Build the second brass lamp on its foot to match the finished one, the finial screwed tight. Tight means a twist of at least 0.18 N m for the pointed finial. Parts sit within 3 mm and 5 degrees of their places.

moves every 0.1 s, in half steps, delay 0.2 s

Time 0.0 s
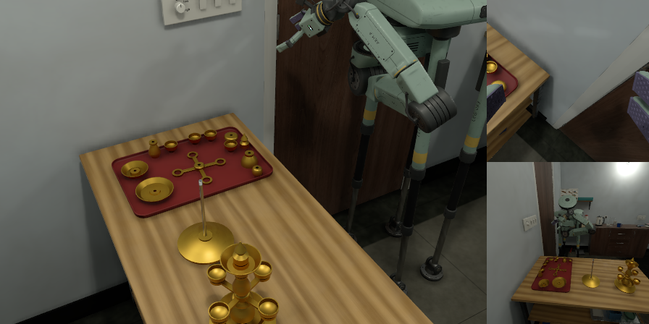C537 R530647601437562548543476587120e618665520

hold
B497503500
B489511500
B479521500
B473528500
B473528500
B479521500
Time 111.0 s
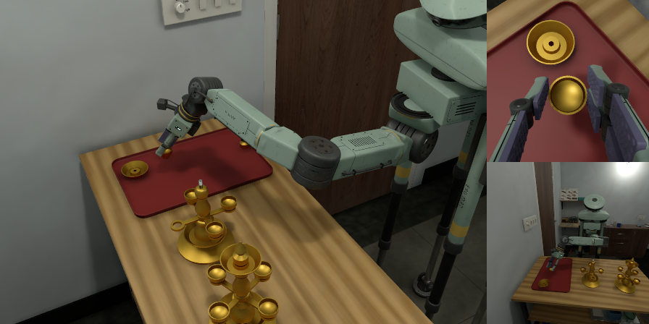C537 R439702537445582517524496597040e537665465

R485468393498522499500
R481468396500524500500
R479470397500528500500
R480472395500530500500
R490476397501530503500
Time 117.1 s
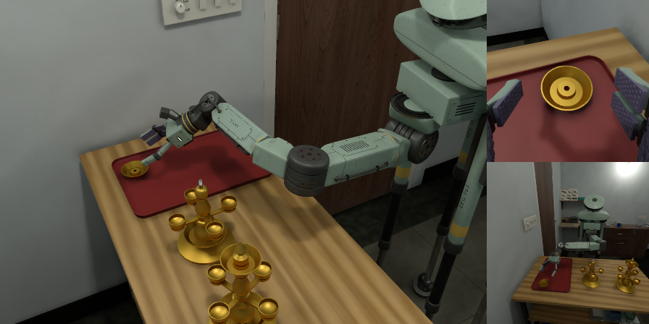C537 R426707539417555496491493599092e532673470

R459550498
R461548497
R470538499
R481524498
R489514499
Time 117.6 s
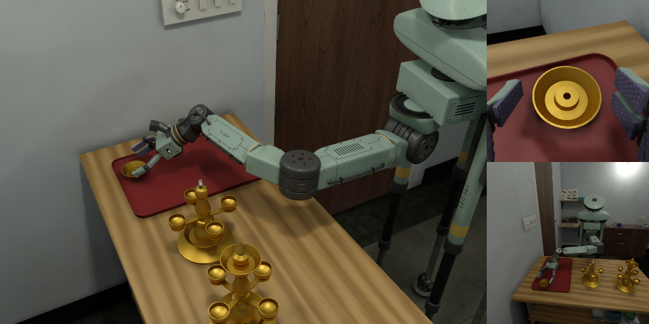C537 R416717538417555496491493599092e529680474

R494508499
hold
R500500500
R500498500502500501473
hold
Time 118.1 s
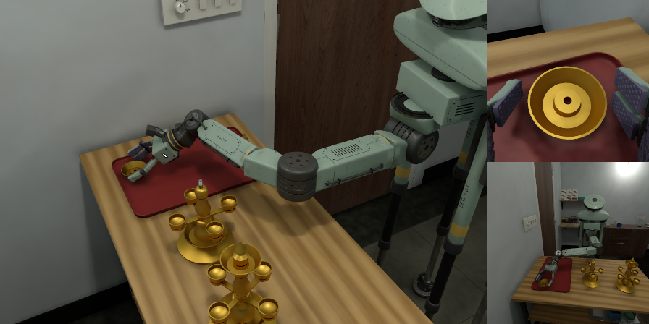C537 R414720538417555496491493599092e528682475

R501500498500500500500
hold
hold
hold
hold
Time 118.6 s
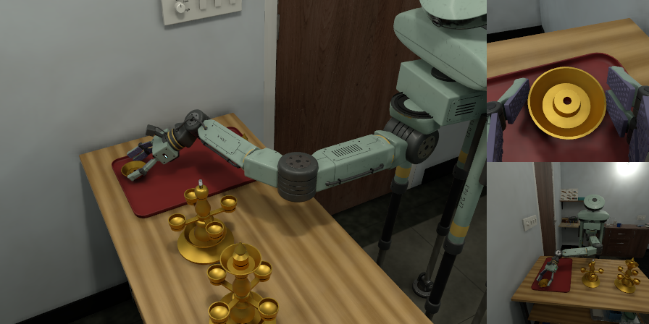C537 R414720538417555496491493599079e528682475

hold
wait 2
R500484500
R501464498
R509438491e505460494
R518422480e517450479
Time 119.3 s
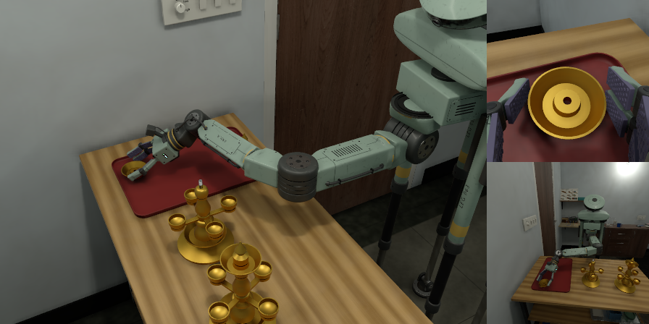C537 R414720538417555496491493599079e528682475

R531416464500498500500
R542418449
R551418440500496500500
R554420439500494500500
R553418441500492500500
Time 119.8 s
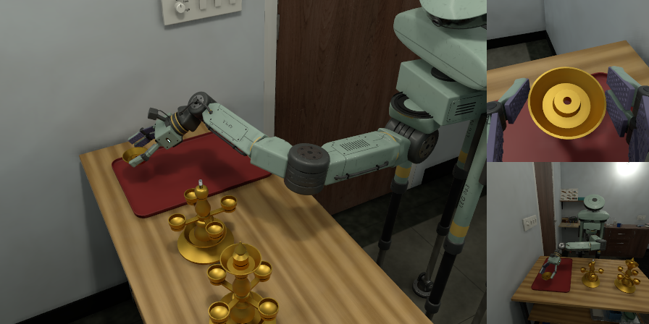C537 R420701531417555495490493599079e533671468

R551418445501492498500
R554416444501490498500
R555420442500488500500
R557430437500488500500e559458466
R561440429500490500500
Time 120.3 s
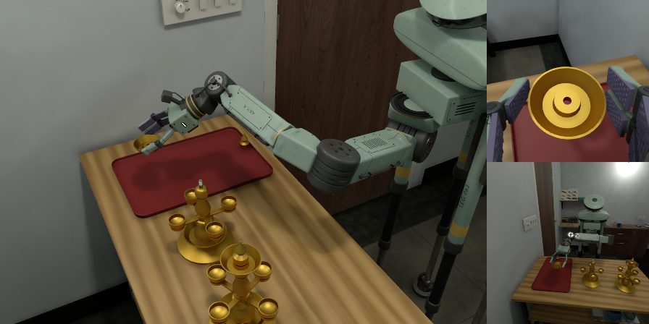C537 R434680516417556491484493598079e546660457

R562454421500492500500
R565466416502492501500
R566476410
R567484408500496500500
R565492407
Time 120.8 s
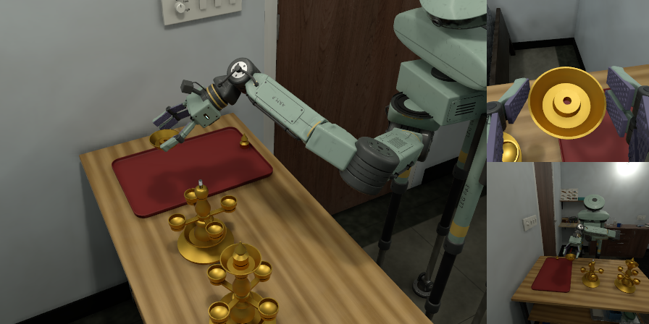C537 R449666498418555484476492597079e563654446

R561496410500498500500
R560500413500498500500
R554504420
R539510441
R525512463
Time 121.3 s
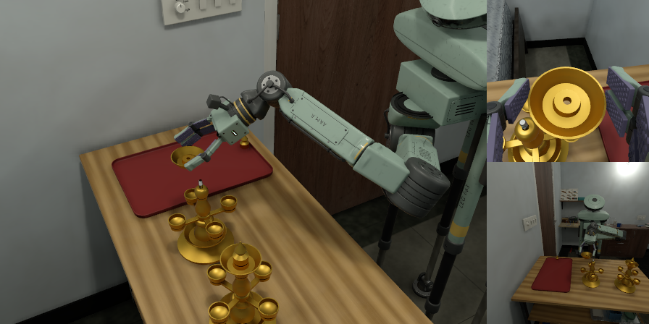C537 R466664475418555482474492596079e585659435

R510510483
hold
hold
hold
R500502500
